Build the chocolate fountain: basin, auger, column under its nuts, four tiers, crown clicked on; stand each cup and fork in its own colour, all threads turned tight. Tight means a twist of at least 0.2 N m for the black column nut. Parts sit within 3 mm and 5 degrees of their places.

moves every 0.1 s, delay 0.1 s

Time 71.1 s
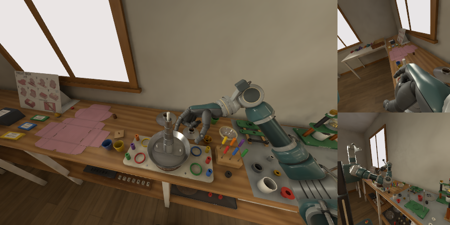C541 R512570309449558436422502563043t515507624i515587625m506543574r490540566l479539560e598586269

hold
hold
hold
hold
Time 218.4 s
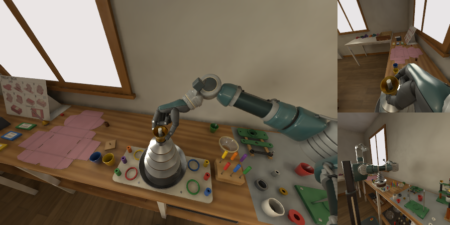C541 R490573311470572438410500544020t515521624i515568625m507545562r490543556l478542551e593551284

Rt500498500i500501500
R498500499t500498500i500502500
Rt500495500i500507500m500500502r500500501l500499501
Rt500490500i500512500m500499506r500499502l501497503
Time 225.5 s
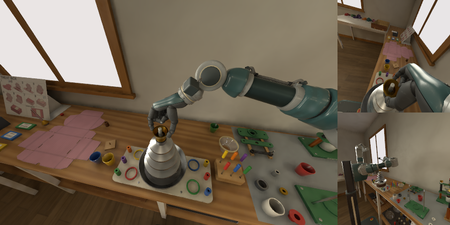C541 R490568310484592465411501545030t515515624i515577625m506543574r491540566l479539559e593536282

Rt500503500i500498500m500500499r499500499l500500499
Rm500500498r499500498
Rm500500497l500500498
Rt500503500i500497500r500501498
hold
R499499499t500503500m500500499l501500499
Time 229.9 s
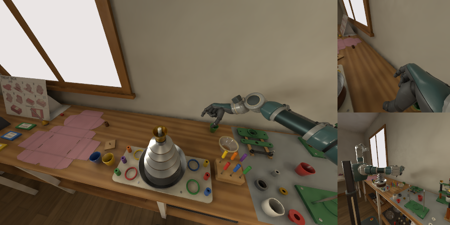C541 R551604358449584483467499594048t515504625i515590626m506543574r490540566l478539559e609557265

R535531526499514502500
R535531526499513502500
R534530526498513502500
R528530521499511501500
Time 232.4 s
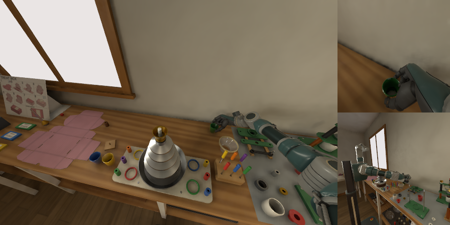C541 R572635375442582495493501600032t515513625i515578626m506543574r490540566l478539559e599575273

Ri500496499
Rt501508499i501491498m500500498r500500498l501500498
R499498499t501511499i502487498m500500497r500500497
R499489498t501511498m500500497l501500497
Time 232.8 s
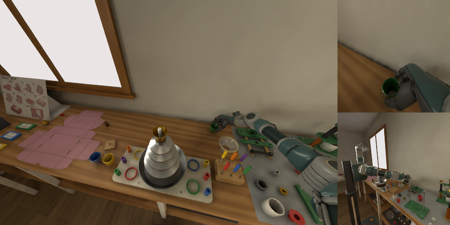C541 R572635375442582495493501600031t515514625i515576625m506543573r490540565l479539558e599575273

R497478495t501513498i501488498m500500497r500500497
R489474483501499500500m500500497r500500497l501500498
R481476470500497500500m500500497r500500497l500500498
R476480459500496500500e524481469
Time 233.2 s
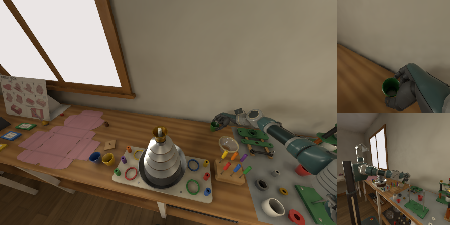C541 R569627368443582495492501600030t515515624i515576625m506544568r490540561l479539555e606570266

R473481457500496500500m500500497r500500497l500500498
R472483455500496500500
R471484455500496501500m500500497r500501497l500501498
R472485455500496501500
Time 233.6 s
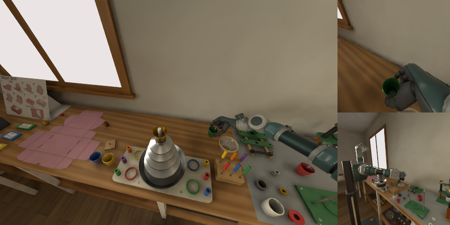C541 R560621353443582493487500599030t515515624i515576625m506544566r490540559l479539553e613564257

R471487454499495500500
R471489454499495500500m500501498r500501499l500501499e509487477
R470491454500495500500
R470492455500495500500
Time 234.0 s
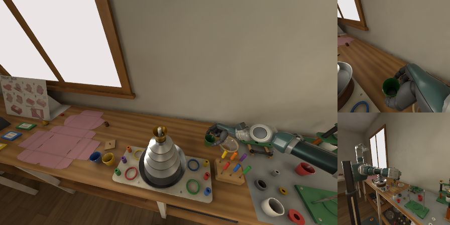C541 R549616334444582489482501598030t515515624i515576625m506544563r490541557l478541552e618559246

R470494454500495500500m500501500r499501499l500501499
R471499453499496500500
R472503453499496500500
R473507453500496501500
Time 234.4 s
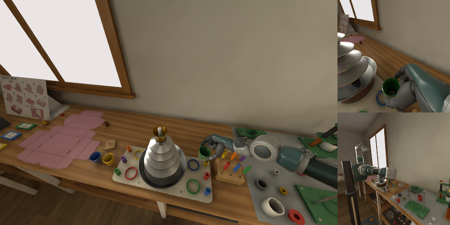C541 R537615315445582486476501597031t515515624i515576625m506545563r490542556l478542551e620556237

R474511453500495501500e502500484
R476515454500496500500e502503484
R478517459499496500500e501507488
R484521471499497500500e500510494
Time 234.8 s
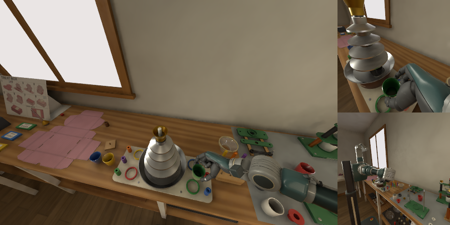C541 R528620297445582483471501596031t515515624i515576625m506545563r490542556l478542551e621557230

R491522486e499508502
R496516495
hold
hold
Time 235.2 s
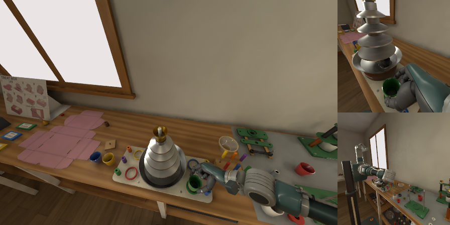C541 R525627291446582481468501595031t515515624i515576625m506545563r490542556l478542551e621561229

hold
R498507501
R498513502
R498515501
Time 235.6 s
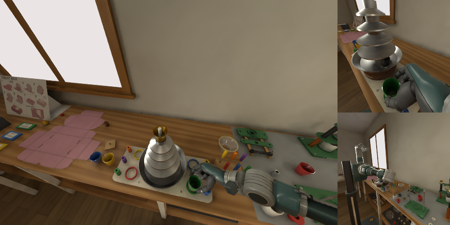C541 R525629291446582481468501595031t515515624i515576625m506545563r490542556l478542551e621562230

R498512500
hold
R498502499
hold
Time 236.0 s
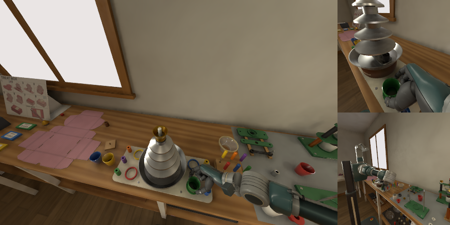C541 R525633292446582481468501595031t515515624i515576625m506545563r490542556l478542551e620564232

hold
Rt500509499i501491499
Rt500503500i500497500
Rt500499500i500501500
Rt500499500i500501500
Rt500498500i500502500
Rt500498500i500502500
Rt500495500i500506500m500499502r500499501l500499501
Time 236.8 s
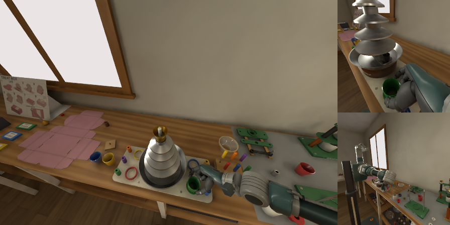C541 R525633292446582481468501595034t515512624i515578625m506545563r490542556l478542551e620564232

Rt500491500i500511500m500499505r501497503
Rt500493500m500500506r500498506l500499504
Rm500500506l501498506
Rm500500506
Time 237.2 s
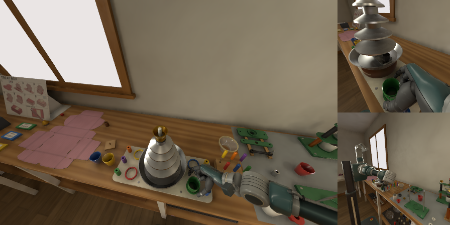C541 R525633292446582481468501595047t515504624i515589625m506545568r490540560l478541554e620564232

Rm500499505r500500502l500500503
R499498499r500500502l500500502
R499488499r500500502
R501477500500501499500r500500502l501500501
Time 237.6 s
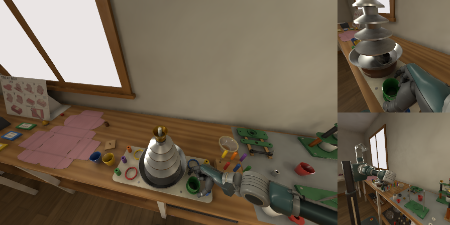C541 R525633291446582481468501595048t515504624i515589625m506544574r490540563l478540558e620564232

R510466501499505496500r500500502l501500501
R521460502497509494500
R531458503496512492500
R537461505496513491500
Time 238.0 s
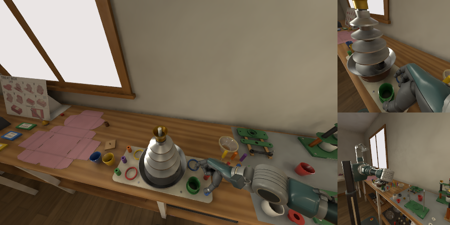C541 R531618292449584483477505597048t515504624i515589625m506544574r490540566l479539559e621558225

R542465506495513491500
R545469507495513491500
R548475507495514490500
R550481506495515490500
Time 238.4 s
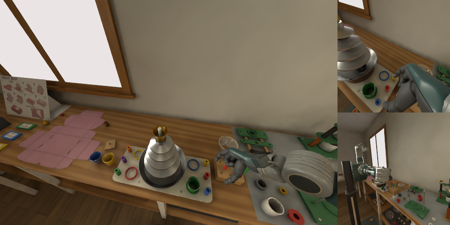C541 R550604295457589487497513599048t515504624i515589625m506544574r490540566l479539559e621553212

R552489505495516490500
R553495504495516489500
R553500504495516489500
R553503504495516489500
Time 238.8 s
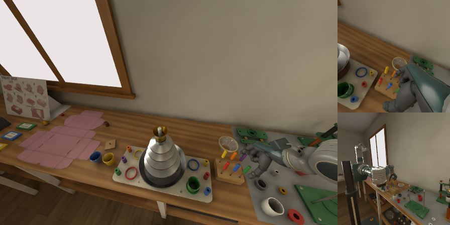C541 R572600298467594489522519596048t515504624i515589625m506544574r490540566l479539559e620552205

R552507505494516489500
R552509506494515488500
R551511507495515488500
R550512507495516489500
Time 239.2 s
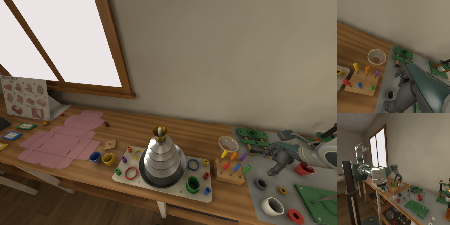C541 R595604300479597487545521586048t515504624i515589625m506544574r490540566l479539559e620552205

R550512507495516489500
R550513507495516488500
R551514507495516488500
R550514507495516489500
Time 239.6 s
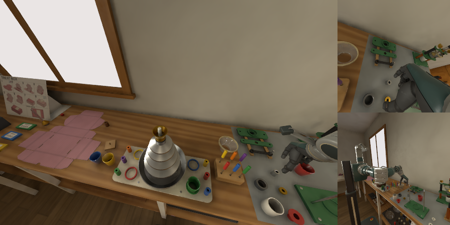C541 R617609303491598483567519572048t515504624i515589625m506544574r490540566l479539559e621553209

R550514507495516489500
R550514508495516488500
R550515508495516488500
R550515508495515488500
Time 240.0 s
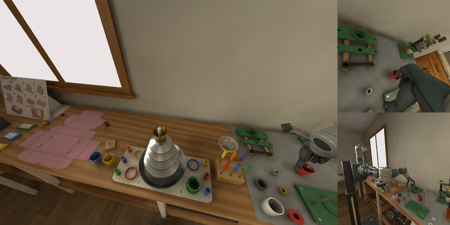C541 R638615305501597477584512553048t515504624i515589625m506544574r490540566l479539559e621554218

R550515508495515489500
R547515507495514489500
R532520505497510492500e497496530
R516522503499505495500e497494521
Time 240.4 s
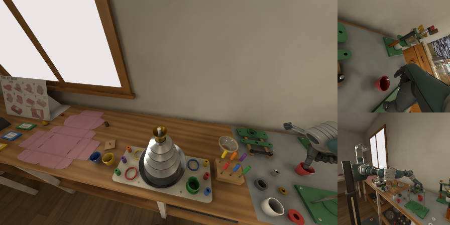C541 R659621308509594468594502534048t515504624i515589625m506544574r490540566l479539559e620557231

R505513501500502498500e498496511
R500506499
hold
hold
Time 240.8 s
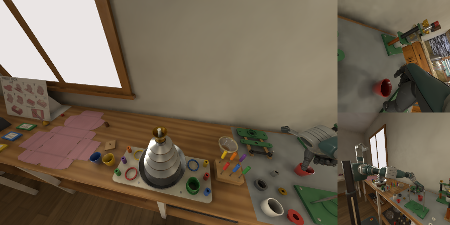C541 R662627308510594468595500531048t515504624i515589625m506544574r490540566l479539559e620556236

hold
hold
hold
R498499500
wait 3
R502503497t500505500i500495500
R504507496500500499500
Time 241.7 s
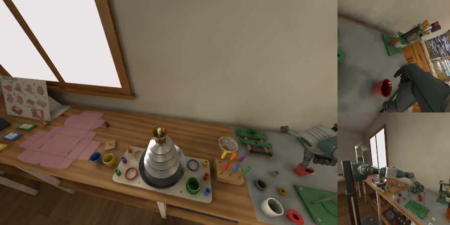C541 R661627309510594468595500531048t515504624i515589625m506544574r490540566l479539559e620557236

R505512495i500495500
R502514497t500504500i500495500
R500515498t500504500i500495500
R499514499t500504500i500495500
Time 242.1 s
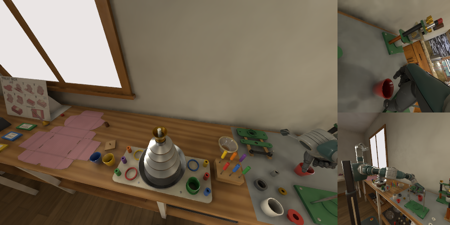C541 R663633307511594468595500531038t515510624i515582625m506544574r490540566l479539559e619559237

R499510500t500504500i500495500
R499506500i500495500
Rt500504500i500495500
Rt500504500i500495500
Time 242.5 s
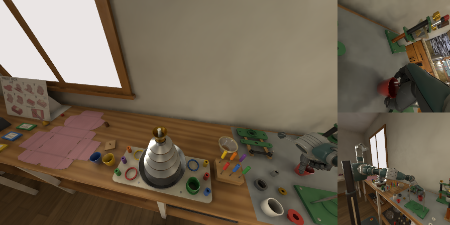C541 R663637307511594467595500531032t515513624i515577625m506544574r490540566l479539559e619560238

Rt500502500i500497500
Rt501506499i501493499m500500499r500500499l500500499
Rt501511499i502489498m500500497r500500497l500500497
Rt501511499l501500497
R498497499t500513499i501488498m500500497r500500497
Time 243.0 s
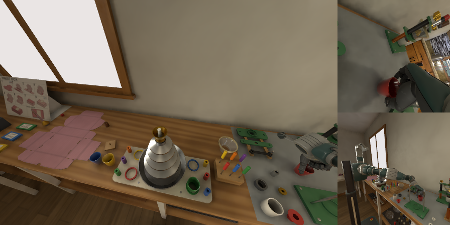C541 R663637307511594468595500531029t515515624i515574625m506544572r490540564l478540558e619560238

R498489499m500500497r500500497l501501498
R499478499m500500497l500500498
R499466499t501512498m500500497r500500497l500500498
R498458499m500500497r500501497l500500498
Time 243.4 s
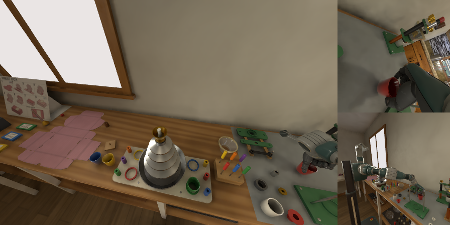C541 R663631307511594468595499531029t515515625i515574625m506544568r490540561l479540555e619559237

R499452499
R498450500m500500497r500501498l500501498
R499451499
R498454499
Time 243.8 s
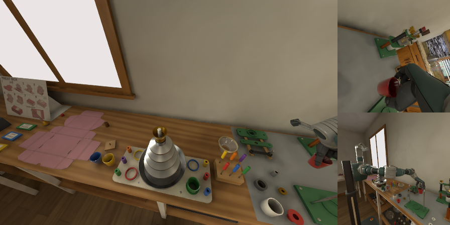C541 R663612307511594468595500531029t515515624i515574625m506544565r490541558l478541553e620554233

R499463499m500501498r500501499l500501499
R499473499
R499486499
R498494499r500501499
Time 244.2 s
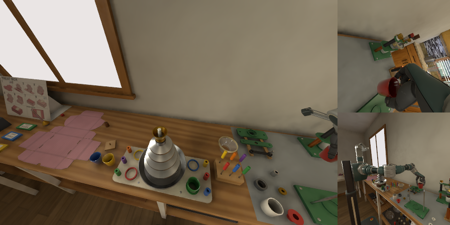C541 R663599307511594468595500531029t515515624i515574625m506545563r490542557l478542551e621551232

hold
hold
Re499498502
B497504500
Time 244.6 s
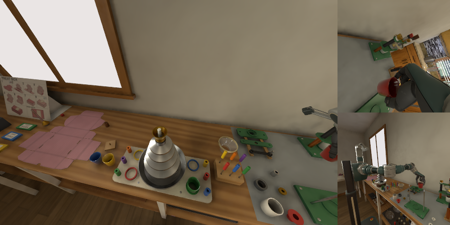C541 R663598307511594468595500531029t515515624i515574625m506545563r490542556l478542551e621551232

B492512500
R498498499 B485522500
B479532500
B473539500
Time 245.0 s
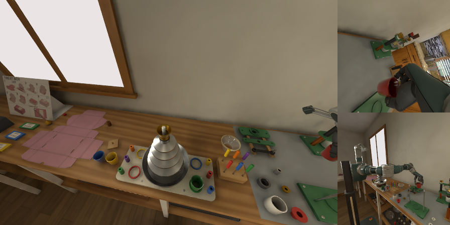C541 R662597307510594467595500531029t515515624i515574625m506545563r490542556l478542551e621549232

B469546500
B465551499
B463555499
B461557500
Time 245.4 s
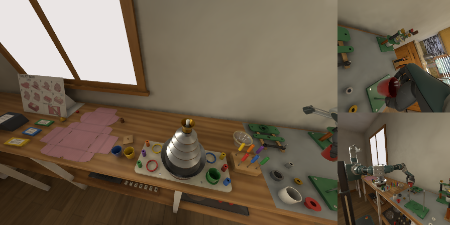C541 R663597307511594468595500531029t515515624i515574625m506545563r490542556l478542551e623549233

B461558500
B461558500
B462557499
B464554500
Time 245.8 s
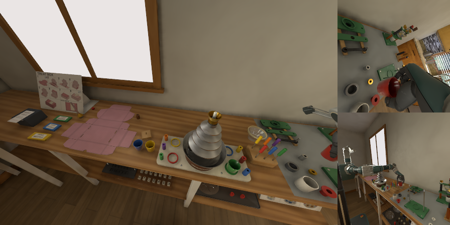C541 R663597307511594468595500531029t515515624i515574625m506545563r490542556l478542551e624550233

B467549500
B471542500
B476535500
B481527500
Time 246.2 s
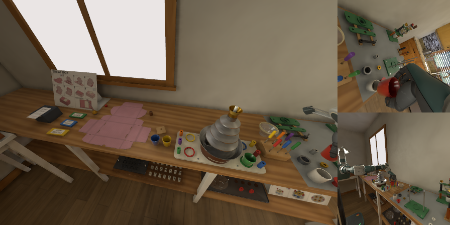C541 R664597307511594468595500531029t515515624i515574625m506545563r490542556l478542551e621550232

B487519500
B493510500
hold
hold
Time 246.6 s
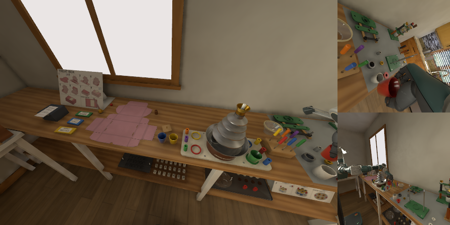C541 R664597307511594468595500531029t515515624i515574625m506545563r490542556l478542551e621550232

hold
hold
hold
hold
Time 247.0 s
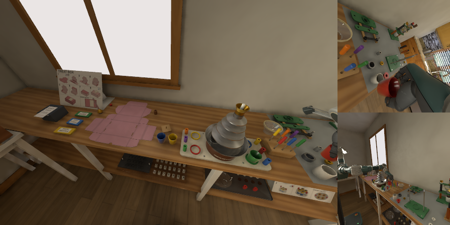C541 R663597307511594468595500531029t515515624i515574625m506545563r490542556l478542551e620550232

hold
R497499499
R485498500500497500500
R471498500500494500500
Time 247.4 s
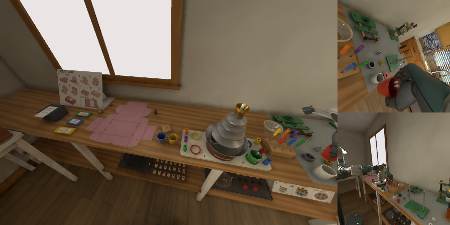C541 R662597307511594468595500531029t515515624i515574625m506545563r490542556l478542551e620550232

R456497500500491500500
R447497501500489500500
R443497502500487500500
R442498502500487500500
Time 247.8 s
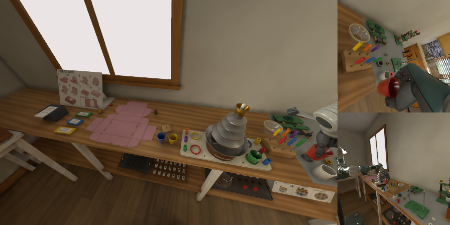C541 R645596308515594470590499544029t515515624i515574625m506545563r490542556l478542551e621550228

R442498501500487500500
R442498501500488501500e499497504
R442497502499488501500e499495510
R441497502499487501500e499497513
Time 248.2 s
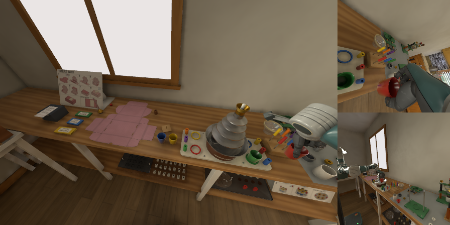C541 R619595309521594473579499561029t515515624i515574625m506545563r490542556l478542551e621549229

R442499501499487500500e498498516
R442499501500488500500e497496520
R442498502500488501500
R442499502500488501500
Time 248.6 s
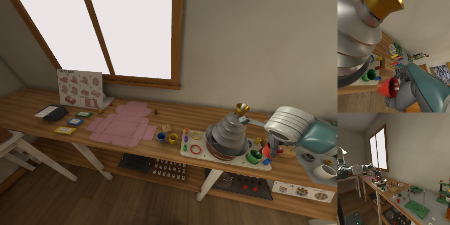C541 R599595310526594477568499573029t515515624i515574625m506545563r490542556l478542551e620548235

R443500502500488500500
R443501503500488500500
R443503506499488501500e486498540
R444506509499488501500e481497543
